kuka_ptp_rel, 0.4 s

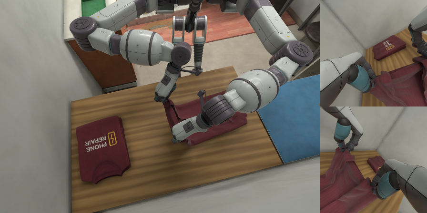R joints 123 47 -91 126 -118 109 -63, 641 -179 1042, 0 0 -100, 72 -70 0, 0, tips 17 52 151, 27 68 154, 5 69 154. L joints 114 22 -80 80 88 -61 -6, 830 -106 1043, 0 0 -100, -45 89 0, 0, tips 18 -52 151, 28 -69 154, 6 -67 154. Torso joints 431. Base. Camera 1017 -164 1801, -40 -6 -92, -3 100 -5

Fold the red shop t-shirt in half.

R: PTP_REL {A1 6.30, A2 -4.38, A3 -5.50, A4 0.62, A5 5.40, A6 -1.77, A7 5.86}
L: PTP_REL {A1 -0.07, A2 4.49, A3 0.93, A4 4.59, A5 0.72, A6 -1.14, A7 0.22}
SET_torso({t1 2.4})
